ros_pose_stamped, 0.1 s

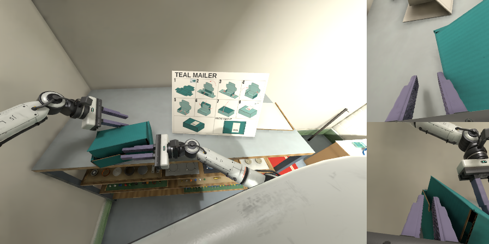R 427 107 882, 26 96 0, 96 -26 9, 17. L 620 106 868, 16 -63 -76, -96 9 -28, 39. Base. Head -20 49. Camera 143 -27 1321, 62 -23 -75, -34 -94 0
right_pose: {position: {x: 0.4271, y: 0.1075, z: 0.8823}, orientation: {x: -0.541, y: -0.455, z: -0.581, w: 0.402}}
right_gripper: {position: 0.0174}
left_pose: {position: {x: 0.6205, y: 0.1055, z: 0.8681}, orientation: {x: 0.596, y: -0.723, z: 0.316, w: 0.149}}
left_gripper: {position: 0.0395}
base: {forward: 0.0000, left: 0.0000, turn_left: 0.000}
head: {pan: -0.352, tilt: 0.850}

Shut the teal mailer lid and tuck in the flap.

right_pose: {position: {x: 0.4268, y: 0.1066, z: 0.8863}, orientation: {x: -0.543, y: -0.453, z: -0.580, w: 0.405}}
right_gripper: {position: 0.0004}
left_pose: {position: {x: 0.6204, y: 0.1053, z: 0.8669}, orientation: {x: 0.595, y: -0.724, z: 0.315, w: 0.148}}
left_gripper: {position: 0.0400}
